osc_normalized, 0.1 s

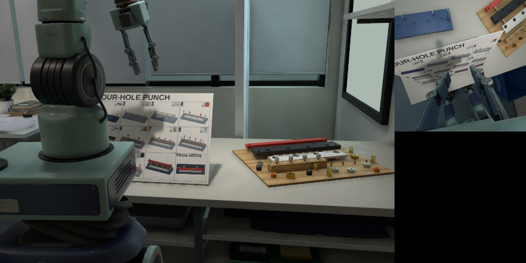R 451 -64 364, 16 -21 -96, -13 -97 19, 50. Base. Camera -664 -300 439, 97 7 -25, 7 -100 -2

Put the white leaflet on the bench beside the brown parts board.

[0.065, 0.021, -0.045, -0.085, -0.029, -0.215, 0.27, 0.000, 0.000, 0.000]
